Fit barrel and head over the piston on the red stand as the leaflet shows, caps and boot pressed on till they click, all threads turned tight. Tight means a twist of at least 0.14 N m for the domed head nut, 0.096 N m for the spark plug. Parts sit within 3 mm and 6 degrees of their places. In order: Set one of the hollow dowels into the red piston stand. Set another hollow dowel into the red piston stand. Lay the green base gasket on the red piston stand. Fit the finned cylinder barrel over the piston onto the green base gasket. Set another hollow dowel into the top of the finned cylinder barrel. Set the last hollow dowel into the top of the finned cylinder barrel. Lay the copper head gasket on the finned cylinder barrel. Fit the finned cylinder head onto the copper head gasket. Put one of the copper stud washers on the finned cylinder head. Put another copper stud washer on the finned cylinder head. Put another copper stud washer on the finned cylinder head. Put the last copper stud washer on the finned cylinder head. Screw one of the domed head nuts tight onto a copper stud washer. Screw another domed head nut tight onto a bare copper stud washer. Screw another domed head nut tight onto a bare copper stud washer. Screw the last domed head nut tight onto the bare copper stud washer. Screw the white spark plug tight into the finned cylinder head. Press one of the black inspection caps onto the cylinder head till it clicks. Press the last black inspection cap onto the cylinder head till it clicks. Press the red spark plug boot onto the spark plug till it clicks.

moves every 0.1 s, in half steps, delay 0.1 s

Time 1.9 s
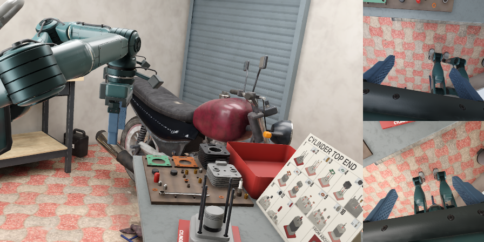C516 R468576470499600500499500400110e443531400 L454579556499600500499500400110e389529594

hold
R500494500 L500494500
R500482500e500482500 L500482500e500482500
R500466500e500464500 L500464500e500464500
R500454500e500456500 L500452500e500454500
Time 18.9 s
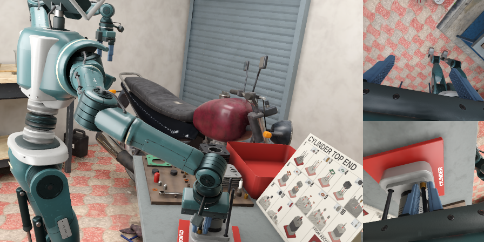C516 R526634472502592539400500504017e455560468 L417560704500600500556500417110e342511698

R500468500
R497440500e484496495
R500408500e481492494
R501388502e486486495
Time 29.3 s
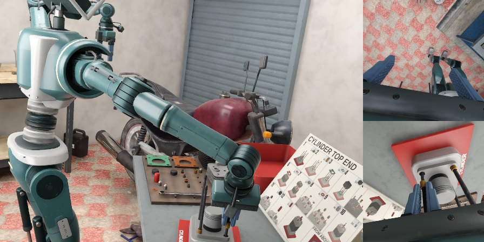C516 R543629472502592539400500504011e477553478 L417560704500600500556500417110e342511698

R502516499
hold
hold
R502500499
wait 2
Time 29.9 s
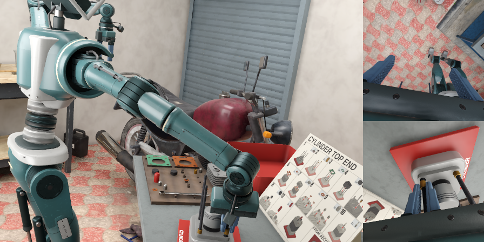C516 R543631471502592539400500504011e479553479 L416560704500600500556500417110e342511698

R499502498503500500500
R497506500507500500500
R497506500
R499504498500500500500
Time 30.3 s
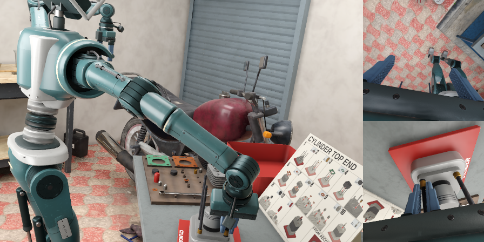C516 R543632472502591542400500504011e480553480 L417560704499600500556500417110e342511698

R499502498494500502500
R499502498488500501500
R499502498494500499500
R499504498502500499500
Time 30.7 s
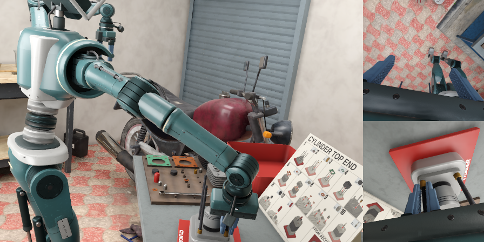C516 R543632471502593538400500504011e478553478 L417560704500600500556500417110e342511698

R499506498
R499508498
hold
hold
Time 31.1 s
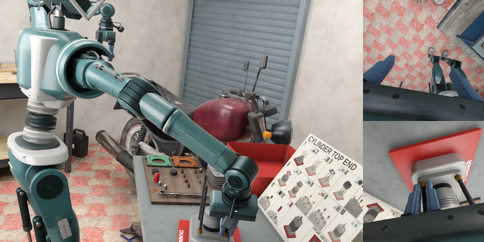C516 R543634471502592539400500504011e479553479 L417560704499600500556500417110e342511698

hold
R499500498500500500510
R499500498500500500506
hold
hold
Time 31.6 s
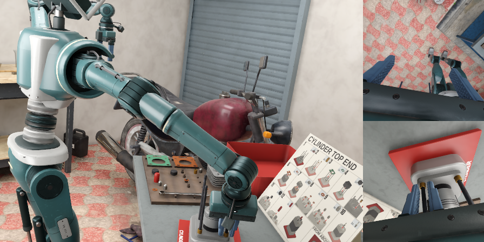C516 R543634471502592539400500504017e479553479 L417560704500600500556500417110e342511698

R501492502
R500478500
R500456500
R500430503501500502500
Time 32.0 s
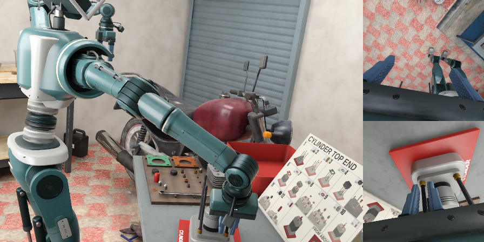C516 R543631471502592539400500504017e478553478 L417560704499600500556500417110e342511698

R500410500
R500400500
R498404501500500500500
R498416501
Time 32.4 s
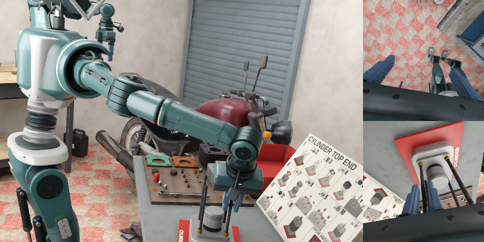C516 R543610471502592539400500504017e471552474 L417560704499600500556500417110e342511698

R500436500
R500458500
R501478502
hold
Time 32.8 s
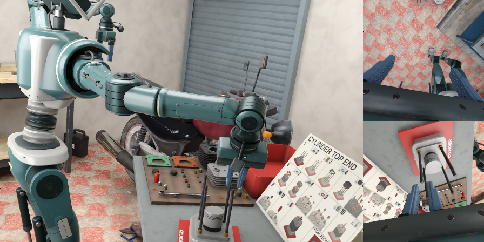C516 R543598471502592539400500504017e471551474 L417560704499600500556500417110e342511698

hold
hold
R493500520500498500540
R483498545500498500540
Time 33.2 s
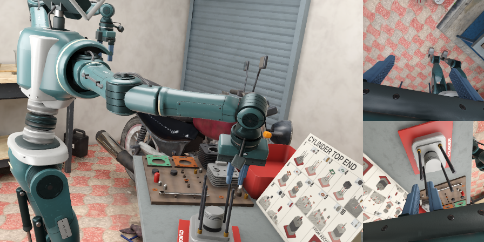C516 R542598473501592539400500503022e469551473 L417560704499600500556500417110e342511698

R473498575502498499540
R465500601503496500540
R462508613503494500540
R461514616503494500540e467508489
